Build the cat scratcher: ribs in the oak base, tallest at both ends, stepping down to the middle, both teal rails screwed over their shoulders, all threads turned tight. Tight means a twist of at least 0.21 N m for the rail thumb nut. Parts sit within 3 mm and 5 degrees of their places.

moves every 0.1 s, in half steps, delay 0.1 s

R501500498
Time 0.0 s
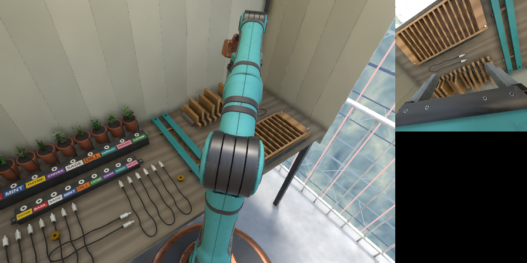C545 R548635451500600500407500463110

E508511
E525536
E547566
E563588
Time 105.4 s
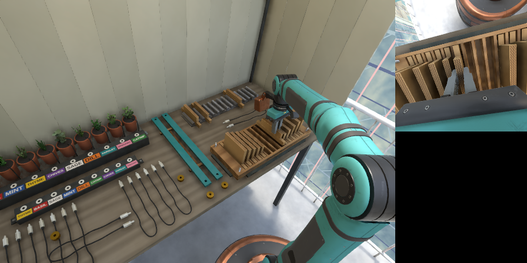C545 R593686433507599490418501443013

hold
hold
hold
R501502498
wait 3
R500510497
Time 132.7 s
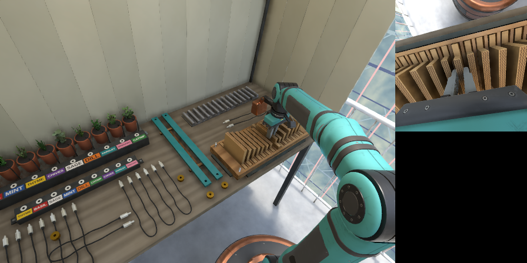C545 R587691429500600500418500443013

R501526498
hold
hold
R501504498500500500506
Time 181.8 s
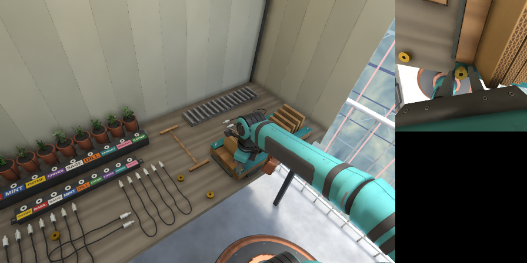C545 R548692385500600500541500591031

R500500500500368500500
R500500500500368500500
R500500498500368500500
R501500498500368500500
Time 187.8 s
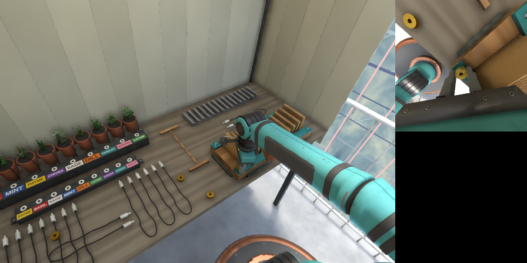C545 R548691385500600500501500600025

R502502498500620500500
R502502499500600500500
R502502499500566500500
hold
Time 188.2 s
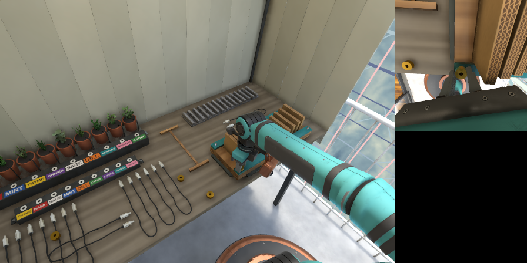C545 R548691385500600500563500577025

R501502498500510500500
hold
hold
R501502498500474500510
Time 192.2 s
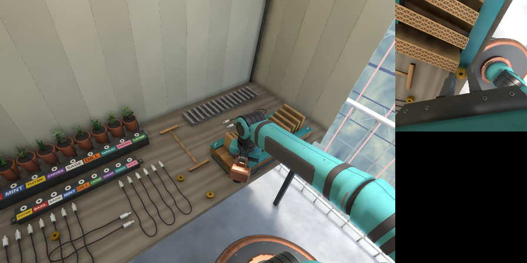C545 R548691385500600500592500461025

R500500500501626502500
R500500500500602500500
R500500500500572500500
R501500498502550501500
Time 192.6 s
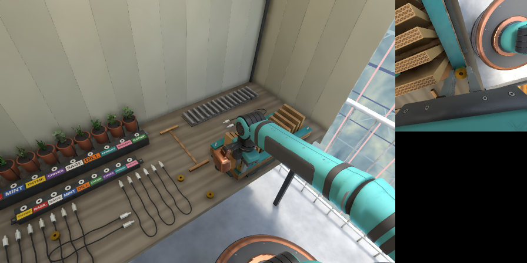C545 R548691385500600500540500408025

R501500498502544501500
R500500498500544500500
R500500498500546500500
R500500498500570500500
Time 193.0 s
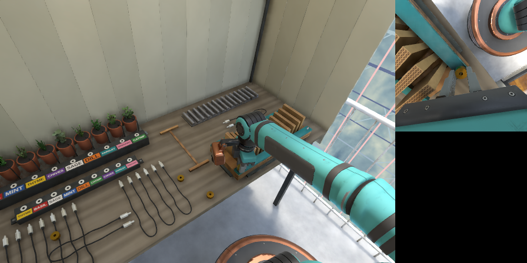C545 R548691385500600500510500401025

R500500498500600500500
R500502498500624500500
R500502498500632500500
R499500498500632500500
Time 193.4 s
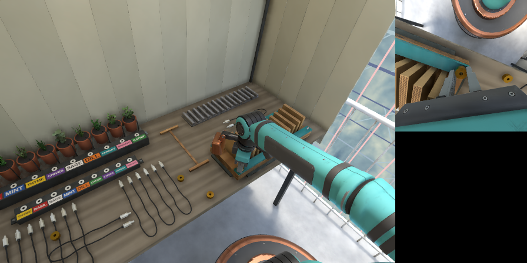C545 R548691385500600500456500410025

R500500500500632500500
R501500498502632501500
R501500498502632501500
R501500498500632500500
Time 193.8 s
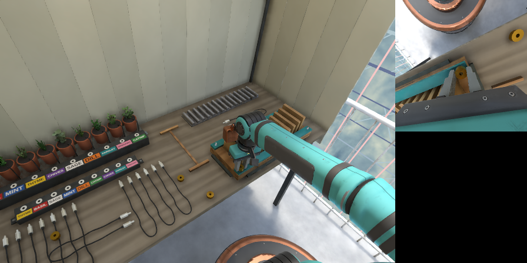C545 R548691385500600500404500472025

R500500498500632500500
R500500498500634500500
R499502498500634500500
R499502498500632500500
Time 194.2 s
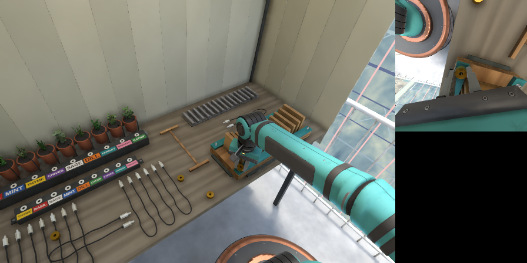C545 R548691385500600500414500552025

R499502499500632500500
R498502499500632500500
R501502498500630500500
R500502498500604500500
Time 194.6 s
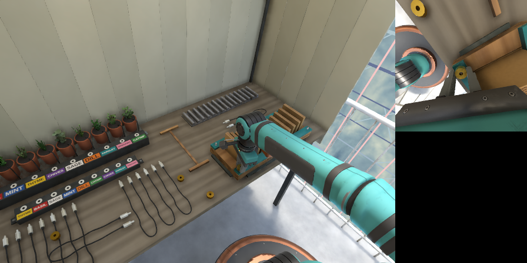C545 R548691385500600500471500596025

R500500498500574500500
R500500498500552500500
R499500498500544500500
R499500498500544500500
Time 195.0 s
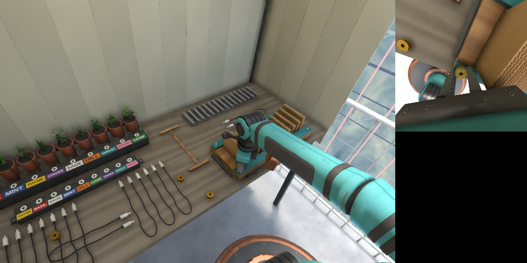C545 R548691385500600500531500595025

R499500498500544500500
R499500498501554502500
R499500498501566502500
R499500498500556500500
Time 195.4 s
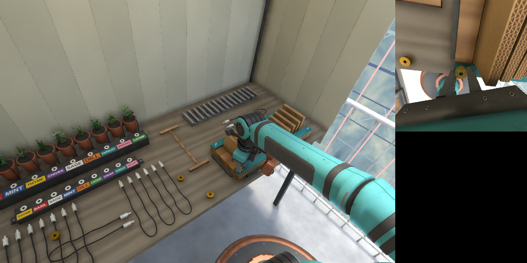C545 R548691385500600500560500580025

hold
hold
hold
R500502500500500500500
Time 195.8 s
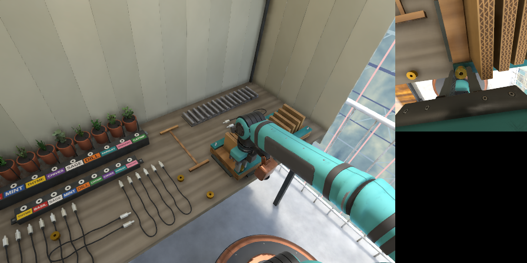C545 R548691385500600500578500562025

hold
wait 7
R500502500500474500510
R500500500500444500506
R500500500500408500500
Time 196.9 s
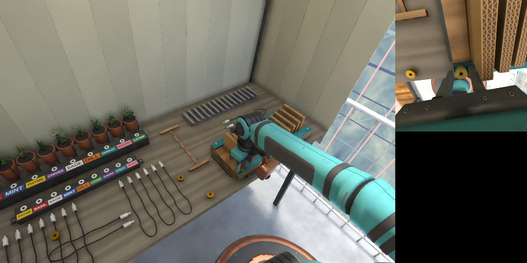C545 R548691385500600500573500568034

R500500497500386500500
R500502497500372500500
R501502497500368500500
R500500500500368500500
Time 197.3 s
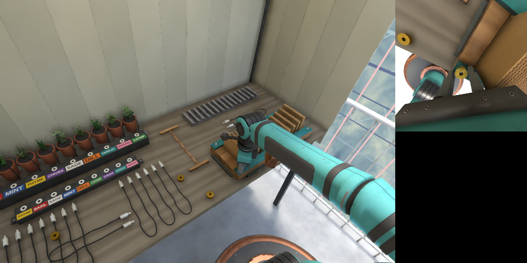C545 R548691385500600500511500599031

R500500500500368500500
R500500500502368500500
R501502498502368501500
R501502498500368500500
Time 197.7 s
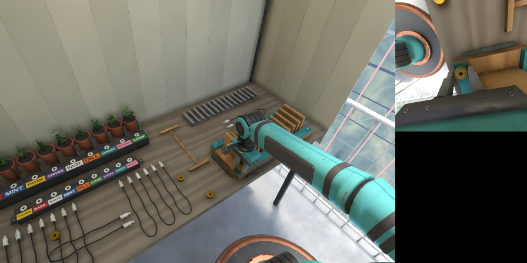C545 R548691385500600500434500575031

R501502499500368500500
R500500500500368500500
R499500498500368500500
R500500498500366500500
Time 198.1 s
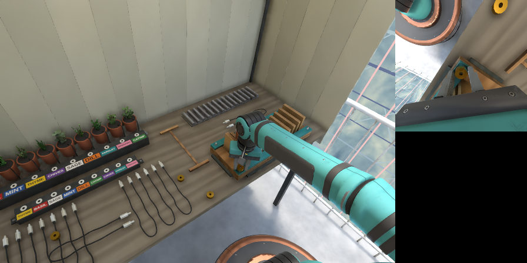C545 R548691385500600500400500502031

R500502498500366500500
R502502501499368502500
R502500501500368500500
R500500500500368500500
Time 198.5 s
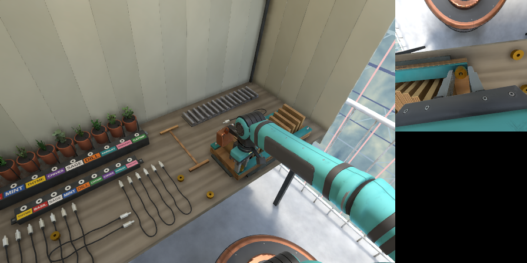C545 R548691385500600500432500427031

R499500498500368500500
R499502498500368500500
R502502500500368500500
R502500500500368500500
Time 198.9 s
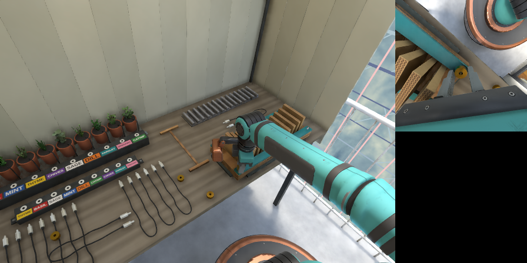C545 R548691385500600501508501400031

R502500500498368500500
R500500500498368499500
R500502500498370499500
R499502499500384500500
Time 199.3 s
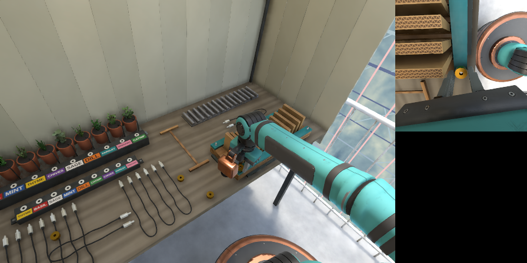C545 R548691385500600500579500439031

R499502498500404500500
R499500498500440500500
hold
hold
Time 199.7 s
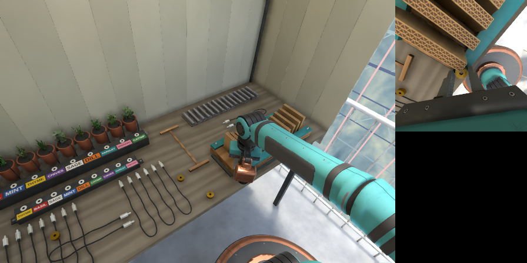C545 R548691385500600500599500488031

R502502500
hold
R502502500500504500469
R500502498500526500500
R500502498500554500500
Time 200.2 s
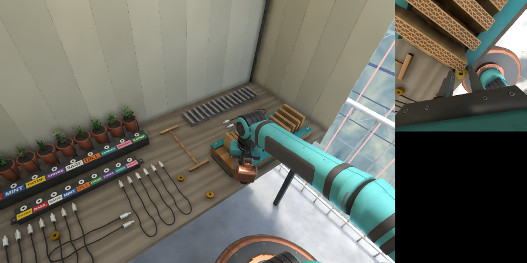C545 R548691385500600500599500489031

R500502498500590500500
R500502498500614500500
R499502498500628500500
R499502498500632500500
